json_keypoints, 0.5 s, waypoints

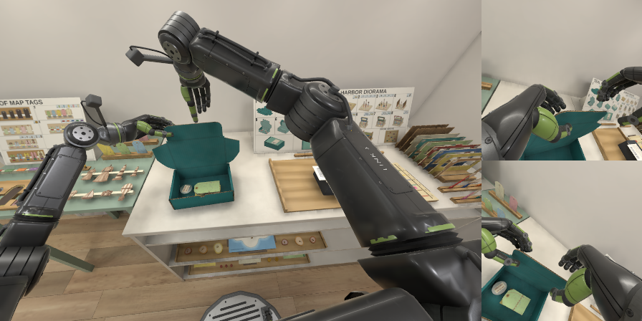R 600 20 1160, -6 0 -100, 100 -5 -6, 48, tips 15 16 124, 21 78 125, 4 78 125, -12 79 122, -27 81 109. L 621 116 1099, -5 -91 -40, -100 6 0, 31, tips 15 -24 124, 21 -69 125, 4 -71 125, -12 -71 122, -27 -74 109. Base. Camera 105 -16 1404, 71 -16 -69, -22 -98 0
{"right": {"points": [607.0, 20.1, 1279.8, 566.1, 21.2, 1162.1, 633.5, 18.0, 1158.0], "thumb": [15.2, 15.6, 124.1], "index": [20.9, 78.1, 125.3], "middle": [4.1, 78.2, 124.7], "ring": [-12.4, 79.2, 122.0], "little": [-27.3, 81.2, 109.4]}, "left": {"points": [627.7, 225.9, 1147.0, 595.7, 117.8, 1098.7, 646.8, 114.8, 1098.6], "thumb": [15.3, -23.8, 124.1], "index": [20.7, -69.3, 125.1], "middle": [3.9, -70.7, 125.1], "ring": [-12.4, -71.0, 121.7], "little": [-27.4, -73.9, 109.5]}, "base": [0.0, 0.0, 0.000]}

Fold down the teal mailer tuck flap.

{"right": {"points": [607.7, 19.9, 1278.9, 566.7, 21.0, 1161.2, 634.4, 17.8, 1157.2], "thumb": [15.3, 15.3, 124.1], "index": [20.9, 78.3, 125.3], "middle": [4.1, 78.1, 124.8], "ring": [-12.4, 79.0, 122.0], "little": [-27.3, 81.8, 109.4]}, "left": {"points": [627.9, 216.7, 1145.3, 596.9, 108.4, 1097.2, 646.3, 105.6, 1097.0], "thumb": [15.3, -24.6, 124.7], "index": [20.8, -69.2, 125.1], "middle": [3.8, -68.5, 124.6], "ring": [-12.4, -70.7, 121.7], "little": [-27.4, -72.5, 109.5]}, "base": [0.0, 0.1, 0.000]}
